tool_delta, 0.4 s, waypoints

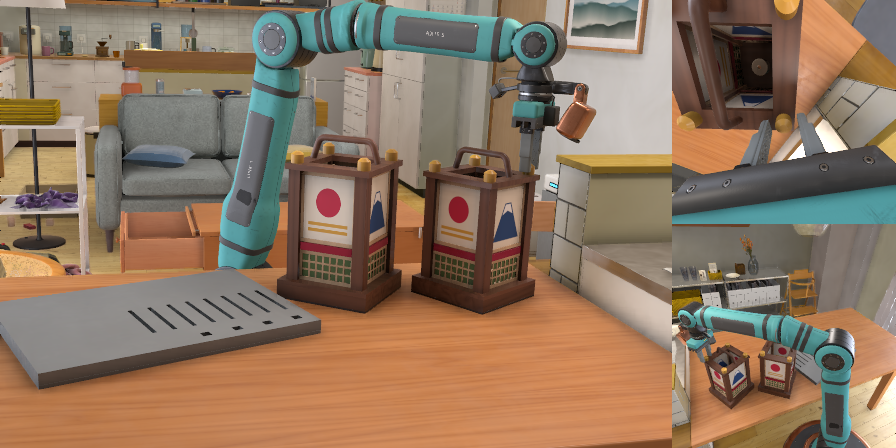R 378 255 1592, 0 100 0, 51 0 86, 36. Camera 519, 1 24 97, 100 -3 0

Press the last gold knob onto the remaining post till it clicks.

R501500429
